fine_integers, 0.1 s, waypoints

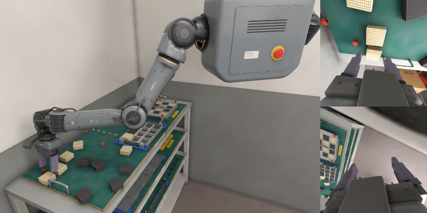R 560 -173 399, 0 0 -100, 0 -100 0, 94. L 51 806 76, -16 13 -98, -62 -78 0, 63. Base. Camera -725 455 656, 90 -15 -41, -18 -98 -3
55967,-17306,39917,-31412,-7,3,9400,5149,80579,7560,-28847,10085,2979,6332,0,0,0

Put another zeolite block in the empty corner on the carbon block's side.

55920,-17328,39846,-31412,-5,4,9400,4655,80631,5620,-28955,10035,2781,6332,1,1,14
